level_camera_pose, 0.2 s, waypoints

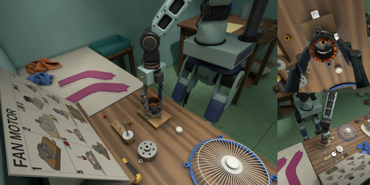R 19 479 524, 0 100 -1, 82 1 58, 71. Base. Camera 1338, -6 63 78, 100 10 0
R505620381500600499582501558071 B500500500

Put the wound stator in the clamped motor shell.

R505622381500600499582501558061
